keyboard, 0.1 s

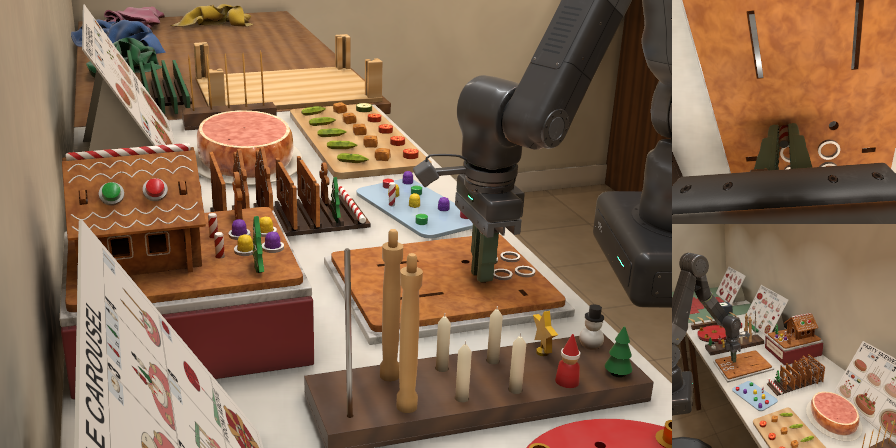R 197 541 1072, -1 100 0, -25 0 97, 10. Base. Camera 580, 0 40 91, 100 0 0

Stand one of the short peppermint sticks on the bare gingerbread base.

> f1 z11
